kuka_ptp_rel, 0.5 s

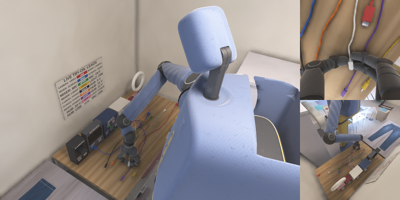R joints 48 60 -94 120 -62 -40 -46, 431 -322 3, 3 -2 -100, -99 -12 -3, 8, tips 0 -16 159, 15 11 161, -15 20 159. Torso joints 914. Base. Camera 96 514 1234, 19 -76 -61, -96 -28 4

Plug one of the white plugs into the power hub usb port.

GRIP(0.0)
SET_thumb({thumb_x 0.0, thumb_y 4.2, thumb_z -2.2})
SET_index({index_x 0.0, index_y -0.9, index_z -1.7})
SET_middle({middle_x 0.0, middle_y -3.3, middle_z -1.8})
